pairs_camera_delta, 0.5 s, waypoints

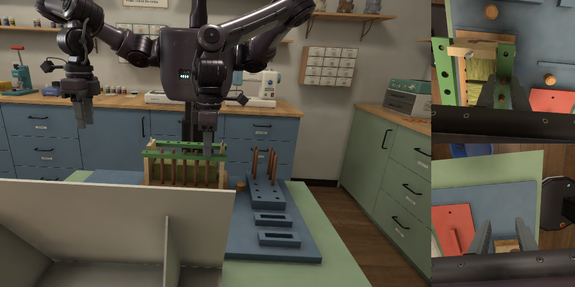R -362 -60 712, -5 94 33, 2 -33 94, 36. L -22 19 707, -4 94 34, -2 34 -94, 22. Base. Camera 409, 5 -94 -33

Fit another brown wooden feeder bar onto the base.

R: position x=+0 y=+0 z=+0 rotation rx=+0.0 ry=-0.1 rz=+0.0 | L: position x=+4 y=-22 z=-7 rotation rx=+0.0 ry=-0.1 rz=-0.1 grip=+4 | base forward=+0 left=+0 turn_left=+0.0
